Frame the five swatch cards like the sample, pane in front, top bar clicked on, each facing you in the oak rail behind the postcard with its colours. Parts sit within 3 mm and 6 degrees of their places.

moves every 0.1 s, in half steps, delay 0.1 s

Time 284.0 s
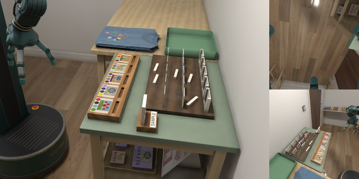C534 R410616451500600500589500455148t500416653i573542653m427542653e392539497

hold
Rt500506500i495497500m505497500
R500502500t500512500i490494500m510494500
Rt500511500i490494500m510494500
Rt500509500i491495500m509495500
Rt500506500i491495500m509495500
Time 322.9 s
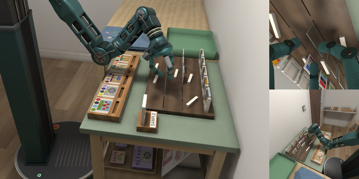C534 R535637483528596495467514593044t500463653i515509653m468518652e469632515

hold
hold
R500518500
R500536500
R500542500
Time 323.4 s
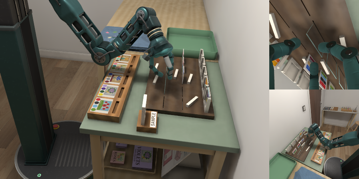C534 R535640483528596496467514593044t500463653i515509653m468518652e467634516

R500534500
R499520502
hold
hold
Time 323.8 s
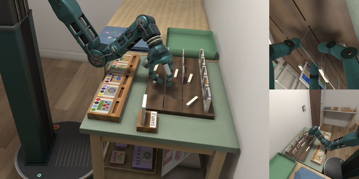C534 R535645483528596495467514593044t500463653i515509653m468518652e465636517

hold
Rt500509500i491495496m505497501
hold
Ri491495495m506497500
Ri492496496m505497500
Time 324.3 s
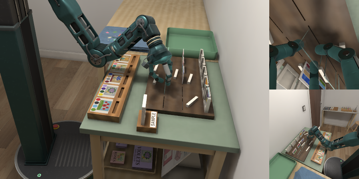C534 R535645483528596495467514593029t500472653i507504649m473516653e465636517

Rt500501500i493496496m504498499
Ri494496497
Ri495497498
Ri494496497
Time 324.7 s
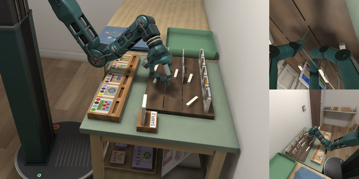C534 R535645483528596495467514593022t500472653i501501646m476514652e465636517

Ri493496496
Rt500501499i493496494
Rt500502499i492495494m502499500
Rt500503499i492495494
R500496500t500504499i492495494
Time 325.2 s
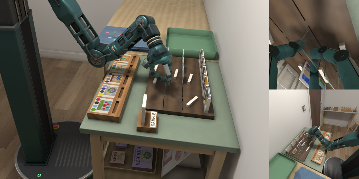C534 R535645483528596495467514593021t500472652i500500645m476514653e465636517

R501474498m503498500
R506452499
R528440495503502500500
R553442492506500499500
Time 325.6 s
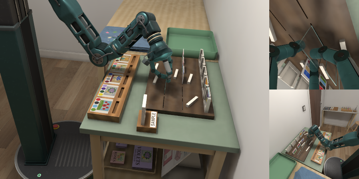C534 R536639483528596496467514593020t500473652i500500646m476514653e471631515

R578452487507500501500
R595462483510500501500
R601466482508500499500
R599468481508500499500
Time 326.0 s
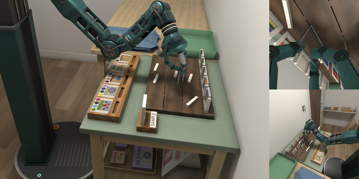C534 R553629480527596502467508594020t500473652i500500646m476514653e485616510

R587472486508500499500
R571476489507500498500
R545486493
R519494495
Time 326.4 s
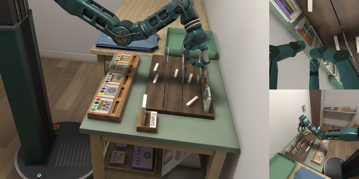C534 R570624478527596507467503594020t500473652i500500646m476514653e494601507

R504500498
hold
hold
R511504496504500495500
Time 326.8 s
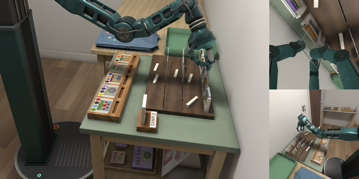C534 R571623477528596507467503594020t500473652i500500646m476514653e494601507

R519510493506498492500
R519512490505498494500
R515512492
R508506496
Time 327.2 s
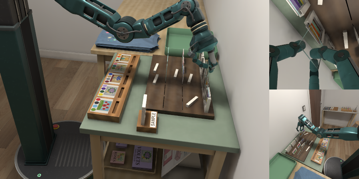C534 R575625476531594510466501594020t500473652i500500646m476514653e494599505

R501504498
hold
hold
hold
R496500502
